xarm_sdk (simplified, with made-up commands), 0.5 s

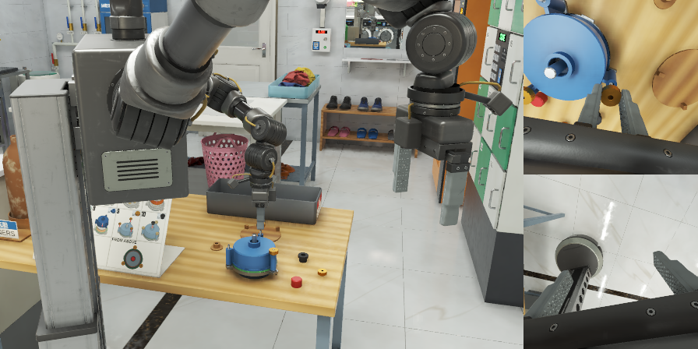R 416 -478 505, 0 0 -100, 0 -100 0, 110. L 401 309 120, 0 -1 -100, 32 95 -1, 24. Base. Camera 30 -1045 765, 25 91 -33, 96 -26 1
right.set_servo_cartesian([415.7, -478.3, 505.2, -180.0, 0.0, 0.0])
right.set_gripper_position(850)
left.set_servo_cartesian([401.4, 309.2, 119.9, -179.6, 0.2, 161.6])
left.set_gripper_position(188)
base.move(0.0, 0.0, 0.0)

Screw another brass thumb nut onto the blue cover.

right.set_servo_cartesian([415.7, -478.1, 505.3, -180.0, 0.0, 0.0])
left.set_servo_cartesian([401.0, 310.5, 107.4, -179.9, 0.2, 161.6])
left.set_gripper_position(3)
base.move(-0.1, 0.0, 0.0)
